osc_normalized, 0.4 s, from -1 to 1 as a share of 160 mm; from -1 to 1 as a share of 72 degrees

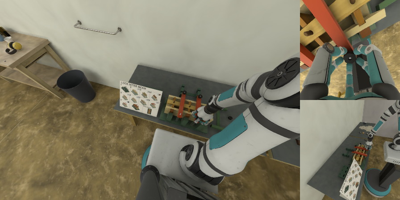R 370 -74 208, -1 0 -100, -100 -8 1, 38, tips 0 -27 144, 26 -6 145, 15 23 145, -17 20 145, -25 -10 145. Base. Camera 6 206 950, 48 14 -86, 29 -96 0

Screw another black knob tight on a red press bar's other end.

[0.000, 0.001, 0.002, -0.001, 0.001, 0.638, 0.53, 0.000, -0.009, 0.001, 0.001, -0.007, 0.001, 0.000, 0.000, 0.000, 0.000, 0.000, 0.000, -0.006, 0.001, 0.000, 0.000, 0.000, 0.000]
